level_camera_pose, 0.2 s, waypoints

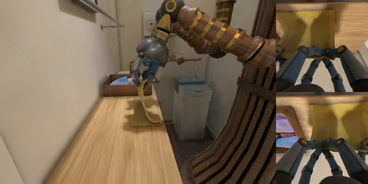R 5 176 679, -41 91 1, -66 -29 -70, 9, tips 0 -17 178, 14 -2 176, -1 12 175, -11 1 174. L 3 174 536, -41 91 1, 64 29 -71, 8, tips 0 16 176, 14 3 175, 0 -12 174, -10 -1 173. Base. Camera 1202, -1 36 93, 100 3 0
R501544420459591501434471430009t500500500i500500500m500500500r500500500 L501544384459591501564529429008t500500500i500500500m500500500r500500500 B500500500

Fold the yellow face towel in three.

R498547420464593501433474430000t500511494i488502493m501490495r508499495 L498547384463593501565526429000t500494496i491496494m500507496r505502497
